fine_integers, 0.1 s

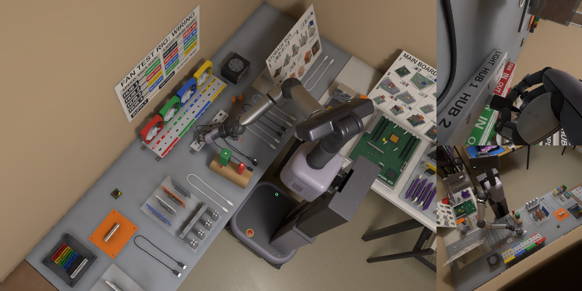R 536 27 843, 82 1 -58, 4 100 9, 3, tips 13 30 90, 15 54 93, 6 38 53, -8 36 46. Base. Camera 123 560 2443, 18 -32 -93, -80 -60 5
53642,2661,84348,941,21834,694,290,1295,3047,9046,1500,5410,9253,553,3784,5257,-841,3613,4632,0,0,0

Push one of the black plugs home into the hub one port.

53686,2671,83812,1696,21793,753,0,2086,5972,6395,2392,2048,5985,553,3781,5266,-842,3604,4629,5,0,1
